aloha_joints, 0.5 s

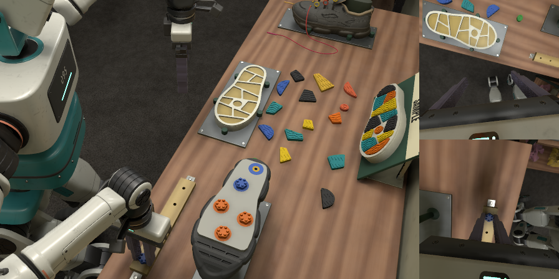R joints 111 78 -108 129 -85 89 -17, 339 -323 28, 0 0 -100, -92 39 0, 24. L joints 119 35 -94 100 -64 98 -114, 418 137 185, 0 0 -100, 0 -100 0, 128. Torso joints 241. Base. Camera 463 -767 897, 2 68 -74, 100 -1 2
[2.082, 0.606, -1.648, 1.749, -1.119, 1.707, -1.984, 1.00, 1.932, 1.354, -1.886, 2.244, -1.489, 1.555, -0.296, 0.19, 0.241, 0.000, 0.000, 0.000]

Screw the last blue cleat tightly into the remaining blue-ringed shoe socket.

[2.081, 0.607, -1.648, 1.750, -1.119, 1.706, -1.984, 1.00, 2.112, 1.322, -1.811, 2.190, -1.299, 1.720, -0.461, 0.12, 0.242, 0.000, 0.000, 0.000]
